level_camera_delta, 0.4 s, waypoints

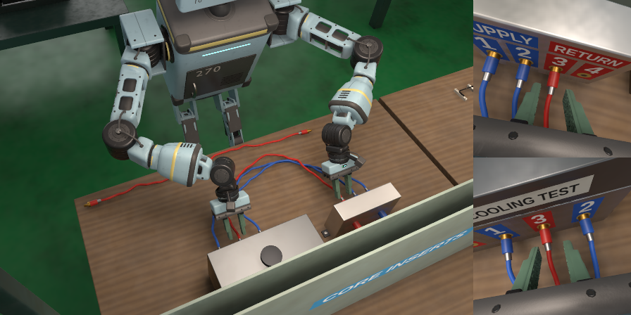R 36 1105 519, 22 81 -54, -93 -1 -38, 33. L 392 1110 673, 23 83 -52, -91 -1 -42, 33. Base. Camera 2015, 3 81 59, 100 -3 0

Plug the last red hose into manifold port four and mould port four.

R422495531500530500508 L479491556502479503503 B500500500
